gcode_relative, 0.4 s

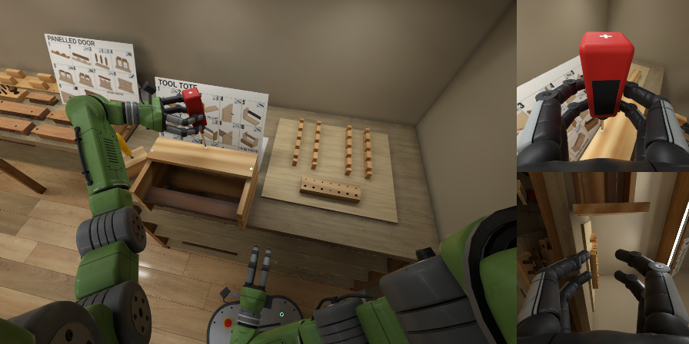R 282 -45 841, 94 -34 7, -7 2 100, 36, tips 18 -26 147, 18 26 146, -18 26 146, -18 -26 146. L 624 95 1090, 18 -93 -32, -98 -19 0, 35, tips 19 25 146, 18 -25 145, -18 -25 144, -18 26 146. Base. Camera 98 -9 1558, 55 -7 -83, -13 -99 0

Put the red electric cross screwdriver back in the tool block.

T1 G91 G1 X1.8 Y0.3 Z-0.7 A0.0 B0.0 C0.0 S36.2
T2 G91 G1 X2.6 Y0.0 Z32.0 A0.0 B0.0 C0.0 S19.7
